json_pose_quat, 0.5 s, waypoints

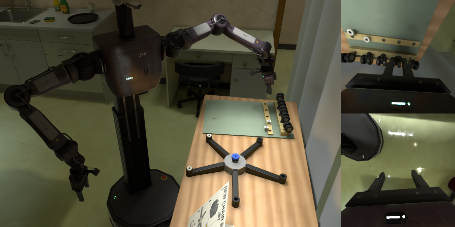R 286 -381 2, 0 0 -100, 86 -50 0, 75. L 208 789 159, 12 19 -97, -84 55 0, 23. Base. Camera 1361 -419 1127, -74 35 -58, 45 89 -4
{"right": {"position": [0.286, -0.381, 0.002], "rotation": [0.001, 0.867, 0.498, -0.002], "gripper": 0.075}, "left": {"position": [0.208, 0.789, 0.159], "rotation": [0.100, -0.473, 0.874, 0.054], "gripper": 0.023}, "base": [0.000, 0.000, 0.000]}

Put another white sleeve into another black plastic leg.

{"right": {"position": [0.283, -0.382, 0.002]}, "left": {"position": [0.204, 0.787, 0.161], "rotation": [0.102, -0.467, 0.876, 0.054], "gripper": 0.000}, "base": [0.021, 0.009, -0.046]}
